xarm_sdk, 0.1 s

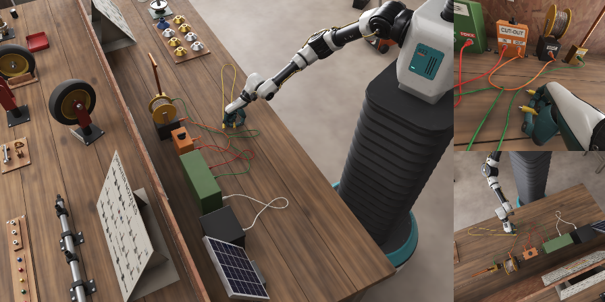R 374 -582 -4, 29 30 -91, 72 -69 0, 1, tips 18 34 106, 19 57 108, 7 44 68, -10 40 61, -21 39 55. Base. Camera 1205 294 1313, -42 -47 -78, -70 71 -5
arm.set_servo_cartesian([374.2, -582.1, -4.2, 179.9, -24.3, 46.2])
arm.set_gripper_position(11)
arm.move_thumb(18.2, 34.2, 105.9)
arm.move_index(18.9, 57.1, 107.6)
arm.move_middle(6.5, 43.9, 67.9)
arm.move_ring(-9.5, 40.1, 60.5)
arm.move_little(-20.8, 39.1, 54.6)
base.move(0.0, 0.0, 0.0)

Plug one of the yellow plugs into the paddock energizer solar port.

arm.set_servo_cartesian([373.7, -581.7, -5.5, 180.0, -24.3, 46.1])
arm.set_gripper_position(0)
arm.move_thumb(18.2, 40.2, 102.9)
arm.move_index(19.9, 50.1, 104.6)
arm.move_middle(6.5, 43.9, 65.7)
arm.move_ring(-9.5, 40.1, 57.5)
arm.move_little(-20.8, 40.1, 52.5)
base.move(-0.2, -0.1, 0.0)
